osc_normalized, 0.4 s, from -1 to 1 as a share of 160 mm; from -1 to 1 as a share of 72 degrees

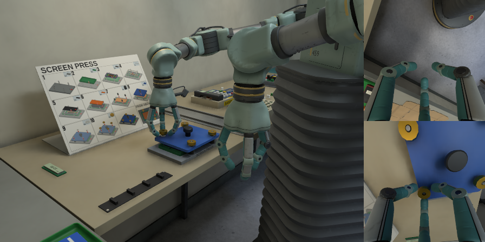R 580 -97 860, 0 0 -100, 3 100 0, 33, tips 0 -24 146, 21 13 146, -21 12 147. L 452 291 921, 0 0 -100, -96 -29 0, 36, tips 0 26 146, 23 -13 147, -23 -13 147. Base. Camera 675 832 1229, -16 -93 -34, -99 16 0

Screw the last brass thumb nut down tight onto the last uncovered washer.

[0.003, 0.003, -0.002, -0.001, 0.002, 0.676, 0.50, 0.000, 0.000, 0.000, 0.000, 0.000, 0.000, 0.000, 0.000, 0.000, 0.000, 0.000, 0.000, 0.000, 0.000, 0.000, 0.48, 0.000, 0.000, 0.000, 0.000, 0.000, 0.000, 0.000, 0.000, 0.000, 0.000, 0.000, 0.000]
